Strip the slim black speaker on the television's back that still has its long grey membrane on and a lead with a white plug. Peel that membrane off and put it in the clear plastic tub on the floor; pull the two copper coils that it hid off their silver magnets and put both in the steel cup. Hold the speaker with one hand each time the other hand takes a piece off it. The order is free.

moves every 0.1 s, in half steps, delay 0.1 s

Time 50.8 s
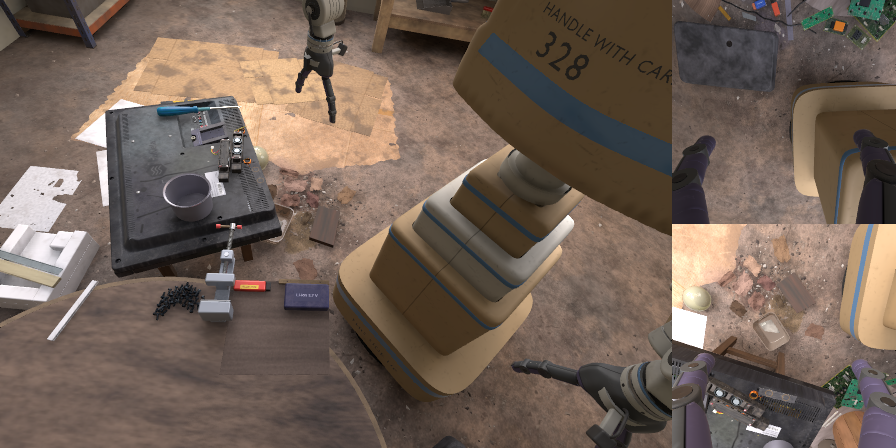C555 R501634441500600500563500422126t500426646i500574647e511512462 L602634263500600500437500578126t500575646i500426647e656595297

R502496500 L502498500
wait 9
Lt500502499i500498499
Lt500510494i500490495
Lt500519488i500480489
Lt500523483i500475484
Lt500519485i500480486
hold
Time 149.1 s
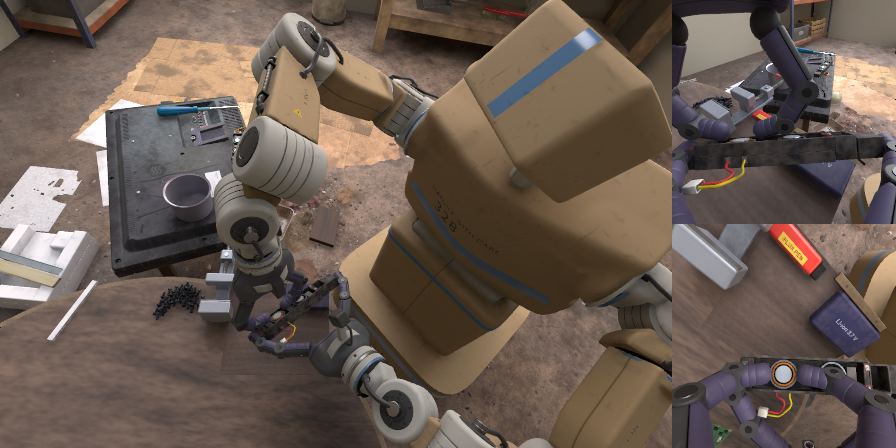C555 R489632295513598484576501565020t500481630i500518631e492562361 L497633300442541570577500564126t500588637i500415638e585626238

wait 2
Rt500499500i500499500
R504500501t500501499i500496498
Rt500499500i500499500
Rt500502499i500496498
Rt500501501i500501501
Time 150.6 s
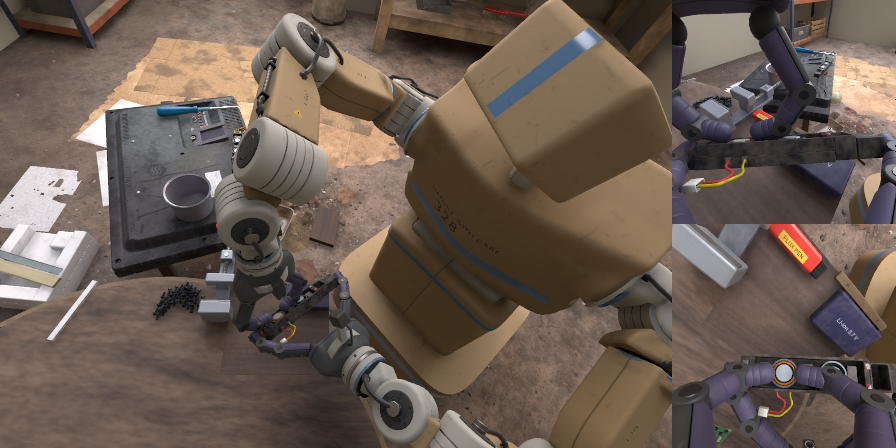C555 R489633295513598484576500565016t500483631i500516631e492562361 L497634300442541570577500564126t500588637i500415638e585626238

Rt500504498i500495498
hold
hold
hold
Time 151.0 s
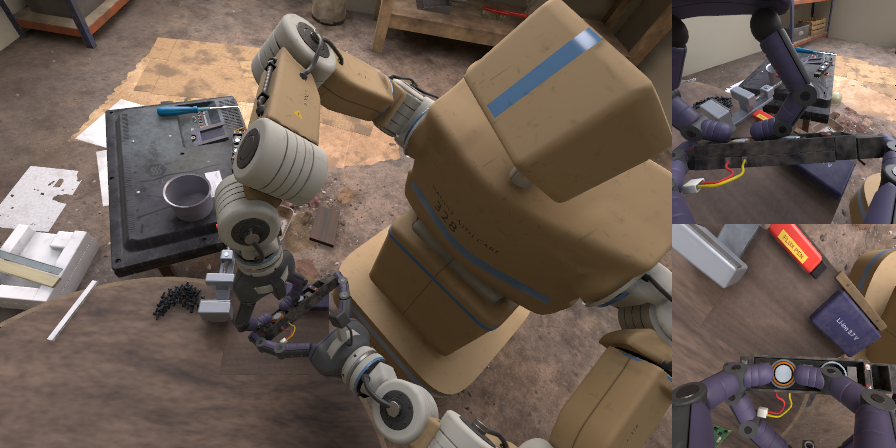C555 R489633295513598484576500565016t500483630i500516631e492562361 L497634300442541570577500564126t500588637i500415638e585626238

R501496502
R499496504
R499496504
R499494504t500503499i500496498 L502498500
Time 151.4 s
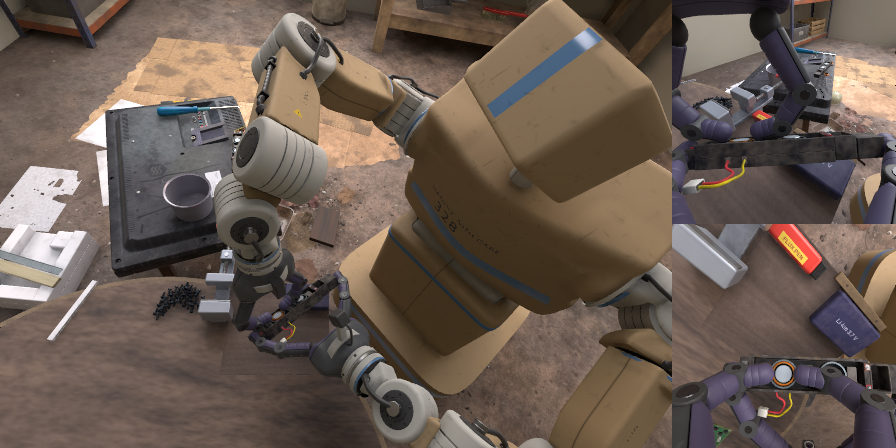C555 R489632295513598484576500565016t500483630i500516631e492562361 L497633300442541571577500564126t500588637i500415638e585626238

hold
R499494504
R499492504
hold
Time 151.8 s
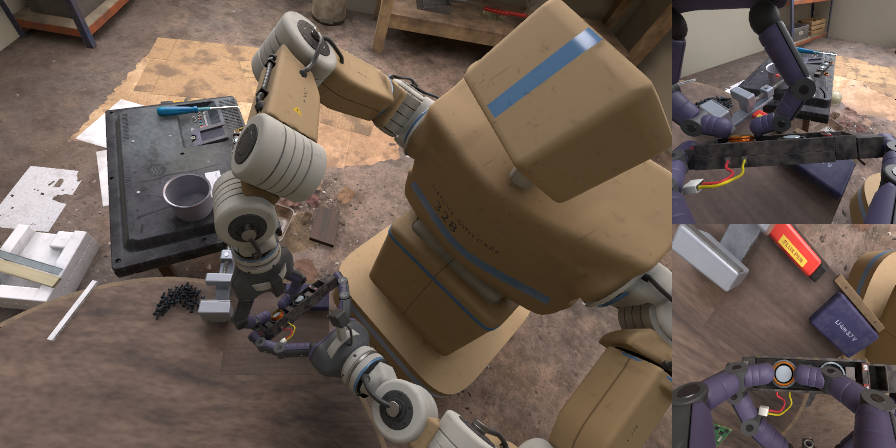C555 R488632296513598484576500565016t500484631i500516631e492561362 L497634300442541571577500564126t500588637i500415638e585626238

R501496502
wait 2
R502500500
R504500501
R504500499
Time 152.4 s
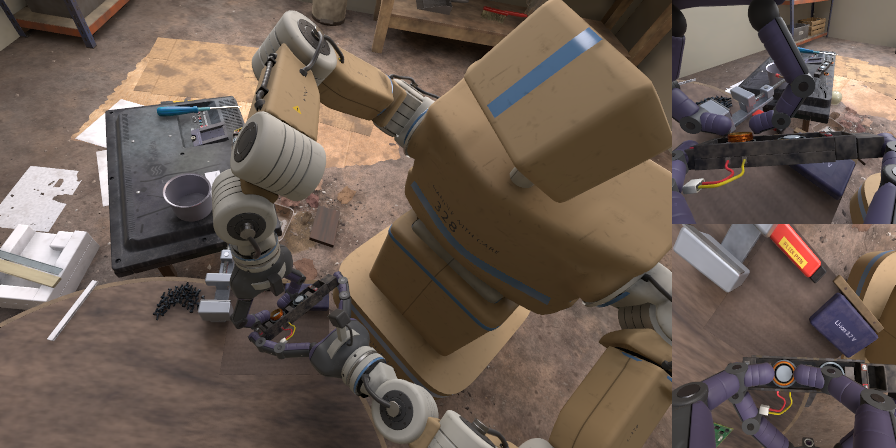C555 R488632296513598484576500565016t500484631i500516631e492561362 L497634300442541570577500564126t500588637i500415638e585626238

R504500499
hold
hold
hold
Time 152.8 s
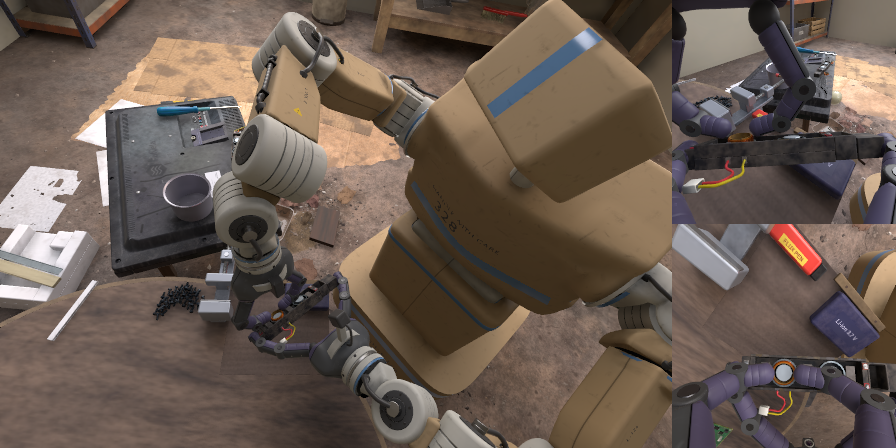C555 R489632296513598484576501565016t500484631i500516631e492561361 L497634300442541570577500564126t500588637i500415638e585626238

Rt500501499i500498499
Rt500501500i500499500
Rt500498500i500502500
hold
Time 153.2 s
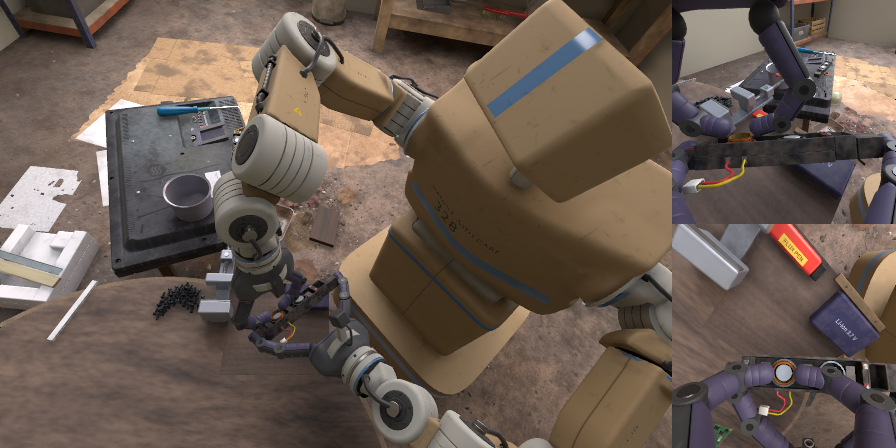C555 R489632296513598484576501565016t500484631i500516631e492561361 L497634300442541570577500564126t500588637i500415638e585626238

hold
R501498502
hold
R502498500
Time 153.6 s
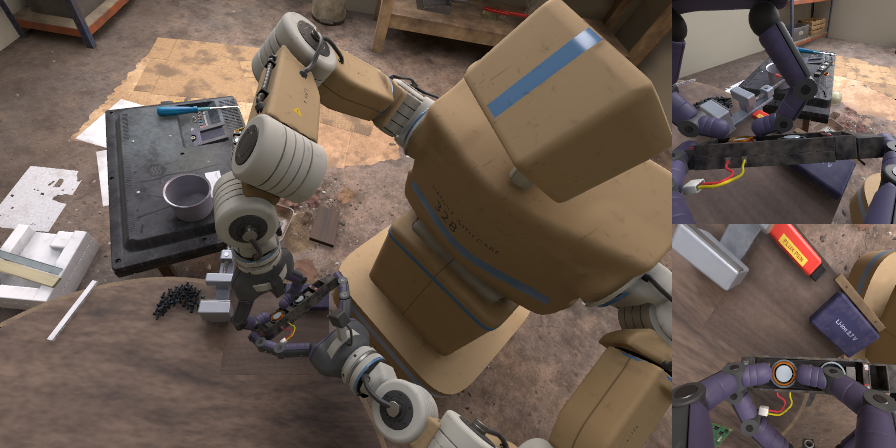C555 R488632296513598484576501565019t500482631i500518631e492561361 L497634300442541570577500564126t500588637i500415638e585626238

Rt500500499
R504498501
hold
Ri500500499
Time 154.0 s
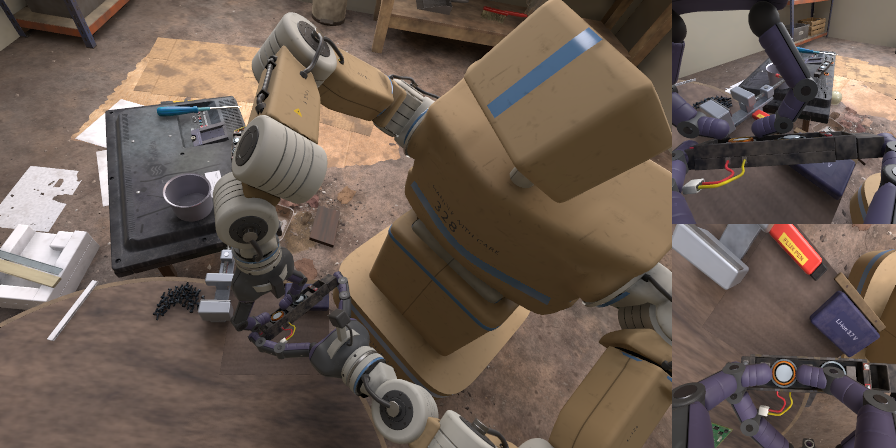C555 R489632295513598484576501565020t500482630i500518631e492562361 L497634300442541570577500564126t500588637i500415638e585626238

hold
hold
R502500500
hold
R504500501
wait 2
